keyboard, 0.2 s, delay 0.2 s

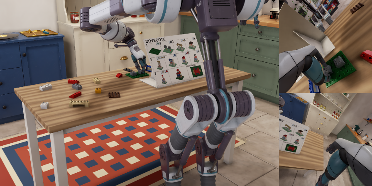R 651 242 1797, 0 100 0, -26 0 97, 119, tips 21 -14 152, 30 130 154, 6 130 155. L 15 563 1920, 21 97 13, -59 2 81, 17, tips 21 -32 153, 23 -82 155, 9 -56 78. Base. Camera 594, 0 35 94, 100 0 0

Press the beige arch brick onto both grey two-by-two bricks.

L> a5 r40 s10 z15 thumb 0 1 0 index 0 -1 0 middle 0 -1 3
